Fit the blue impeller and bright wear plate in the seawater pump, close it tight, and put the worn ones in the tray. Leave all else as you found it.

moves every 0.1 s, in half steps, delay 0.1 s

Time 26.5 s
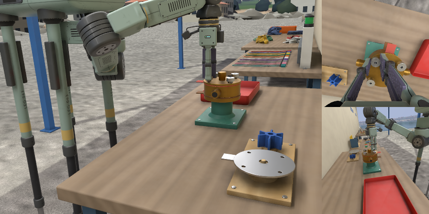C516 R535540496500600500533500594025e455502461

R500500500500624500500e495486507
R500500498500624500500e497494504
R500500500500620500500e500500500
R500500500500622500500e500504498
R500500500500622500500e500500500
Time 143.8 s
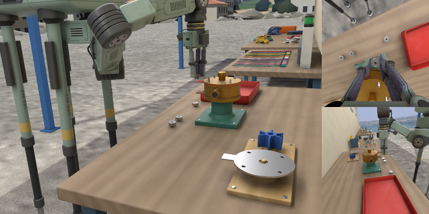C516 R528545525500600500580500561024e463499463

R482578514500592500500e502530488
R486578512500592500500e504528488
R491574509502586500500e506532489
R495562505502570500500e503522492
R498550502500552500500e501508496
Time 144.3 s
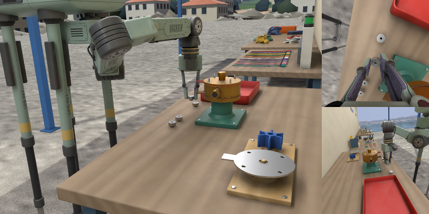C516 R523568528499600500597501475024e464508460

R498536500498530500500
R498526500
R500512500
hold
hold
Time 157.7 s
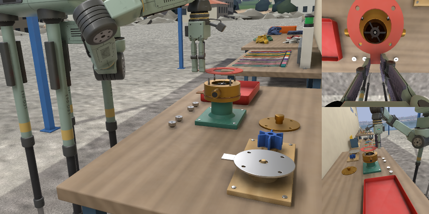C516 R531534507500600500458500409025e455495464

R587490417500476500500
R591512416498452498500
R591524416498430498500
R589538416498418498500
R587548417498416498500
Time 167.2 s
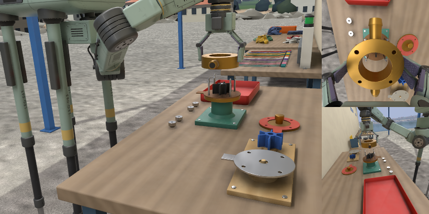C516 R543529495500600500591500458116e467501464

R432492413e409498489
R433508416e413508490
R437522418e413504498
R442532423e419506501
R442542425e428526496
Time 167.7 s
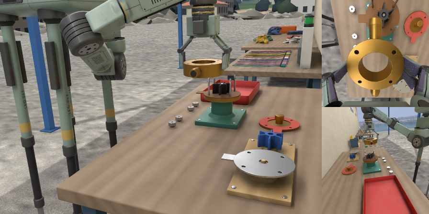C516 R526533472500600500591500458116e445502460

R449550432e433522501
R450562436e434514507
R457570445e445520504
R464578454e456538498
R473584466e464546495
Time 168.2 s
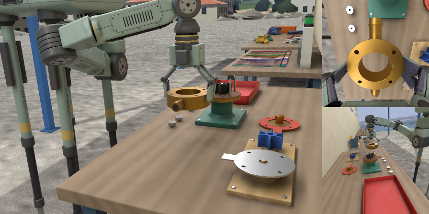C516 R514551455500600500591500458116e427509460

R479586475e475548494
R488574486e482540495
R495558495e490530497
R498540500e494522497
R500526502e498516498
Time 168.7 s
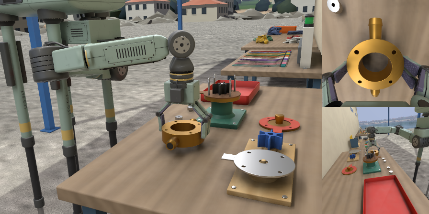C516 R510574450500600500591500458116e420521459

R500512502e496506499
hold
R500496500
hold
hold
R500490500
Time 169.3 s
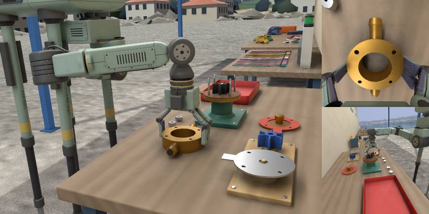C516 R510577450500600500591500458117e420524458

hold
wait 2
R500500500500500500510
R500504500
hold
R498504502
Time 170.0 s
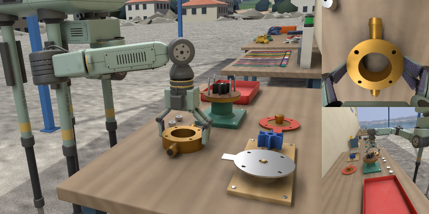C516 R510577450500600500591500458120e420524458

R498498502
R500484500
R500474500
R500470500
R500474500
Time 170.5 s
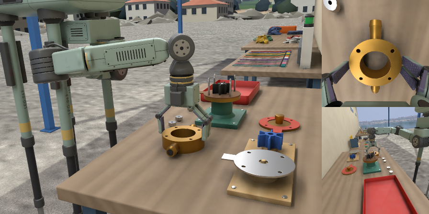C516 R510574450500600500591500458120e420522459

R500486500
hold
hold
R507472509500506500460
R515442520500512500460
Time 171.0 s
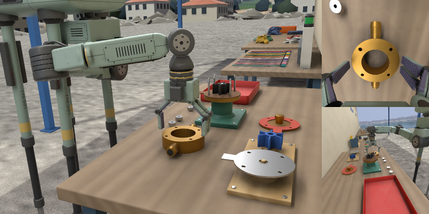C516 R510569451500600500590500456120e421520459

R527424538500516500460
R539422554500518500460
R549424566500520500460
R553432570500522500460
R554436574502522500460
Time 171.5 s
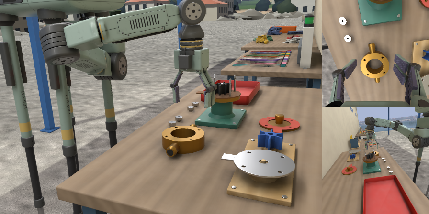C516 R519551463500600499582500443089e429509460

R556440577502522500463
R558446577500520500500
R559452579500520498500e573468512
R561460581502520498500e579484509
R561468581502520500500e581484514
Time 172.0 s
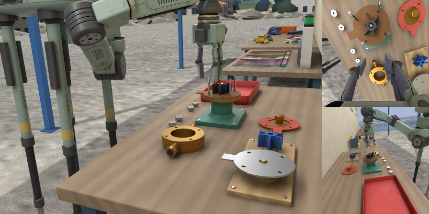C516 R535536484500600500569500428048e447496463

R556484575500518500500e579498509
R547500565500516498500e568510506
R530520543500512498500
R515528522500508500500
R505520507
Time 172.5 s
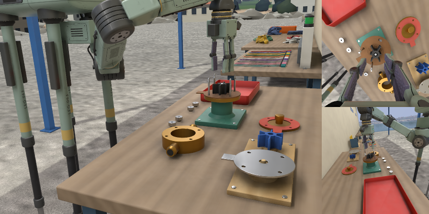C516 R546536501500600500558500419048e465496466

hold
hold
R500500500
R500504500
R500518500
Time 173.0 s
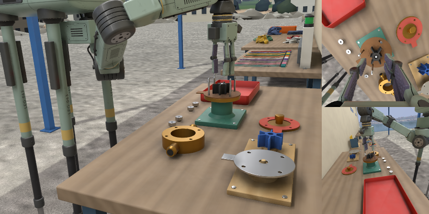C516 R547538501500600500558500418048e466496466

R500534500
R500544500
R500544498500502500500
R500538500
R500532500
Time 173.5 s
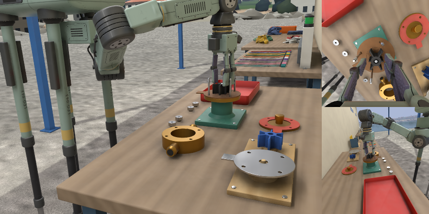C516 R547547501500600500557500418048e466500464

R500518500
hold
hold
R500500500500500500478
hold
hold
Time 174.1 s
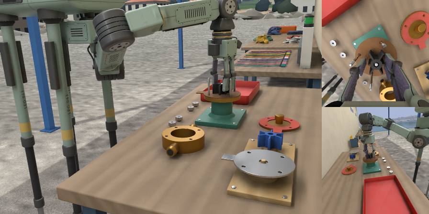C516 R547550501500600500557500418047e466502463

hold
hold
hold
hold
hold
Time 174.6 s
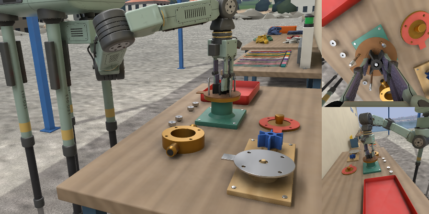C516 R547550501500600500557500418034e466502463

R500496500
R500478500
R500458500
R500448500
R500442500
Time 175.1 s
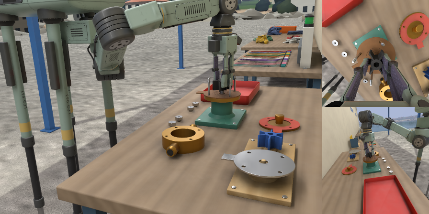C516 R547546501500600500557500418034e466500464

R501428504
R503412508
R509404523
R516406543e542470530
R525434568500498500500e563486529
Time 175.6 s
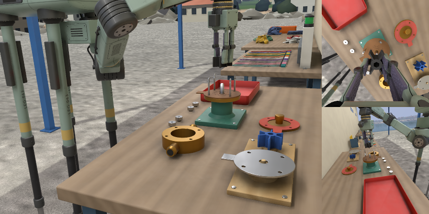C516 R548525503500600500557500418034e468491469

R534470590e568488536
R538510600e566496534
R537540598e574522523
R535560594e572534518
R534572588e562530521
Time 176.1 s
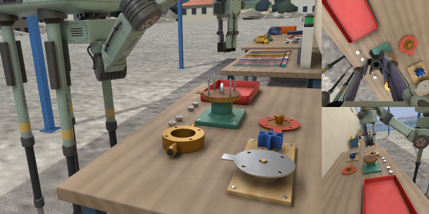C516 R556520526500600500558500418034e486490478

R531576581
R527582579
R528586575
R526588570
R522580558
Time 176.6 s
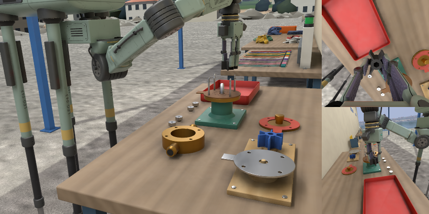C516 R564541548499600500558500418034e502497485

R518574547
R512560532
R507544519
R503522508
hold
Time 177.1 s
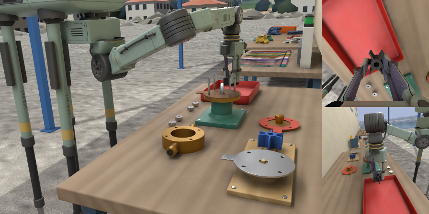C516 R568558559500600500558500418034e511503490

hold
hold
hold
R496522497
R494544497
R494554497
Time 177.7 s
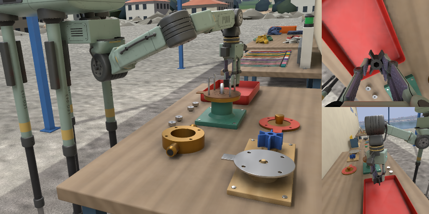C516 R568561559500600500558500418034e511504489

R498550498
R500538500
R500528500
R500514502
hold
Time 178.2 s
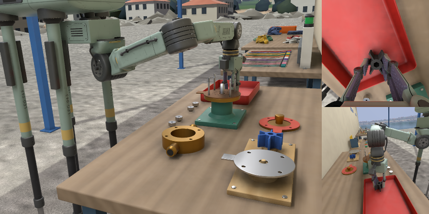C516 R567572559500600500558500418034e512509488

R500500500
hold
R500500500500500500512
hold
hold
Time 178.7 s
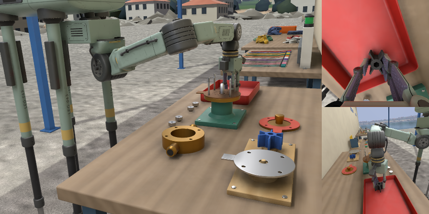C516 R567573559500600500558500418037e512509487

hold
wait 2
R500498500
R500482500
R500462498500502500500
R497444495500508500500
